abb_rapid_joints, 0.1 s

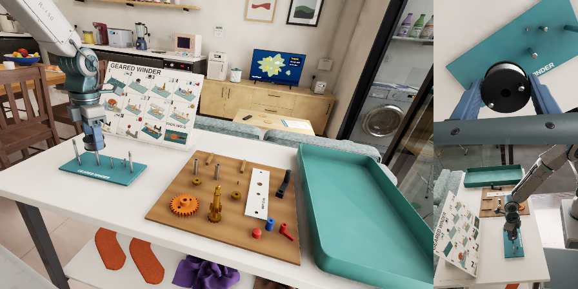R joints -46 30 -22 114 18 39 28, 466 209 92, 0 -1 -100, -28 -96 0, 55. Torso joints 525. Camera 100 -329 406, 82 33 -46, 42 -90 10
MoveAbsJ [-45.6,30.3,-22.5,114.2,17.5,38.9,28.4], vmax, fine, tool0;
g_MoveTo 55.4;
Set_torso [524.8];

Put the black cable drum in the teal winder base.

MoveAbsJ [-45.4,30.7,-22.3,114.3,17.7,38.4,28.3], vmax, fine, tool0;
g_MoveTo 45.0;
